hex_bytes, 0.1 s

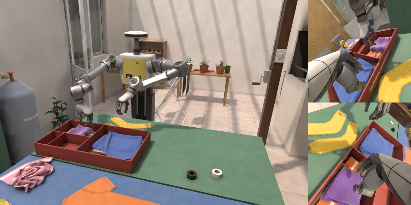R -485 667 1404, -35 93 11, 89 36 -28, 38, tips 14 24 134, 25 77 135, 7 78 135, -12 78 131. L -216 600 1441, -4 100 -3, 73 5 69, 34, tips 14 -26 134, 25 -76 135, 7 -76 135, -12 -77 132. Base. Camera 1595, 1 34 94, 100 -2 0

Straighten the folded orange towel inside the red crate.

80585C8618477ED804A378008008008008008008008008008008008008037FC812825807826AA7800800800800800800800800800800800800800800800
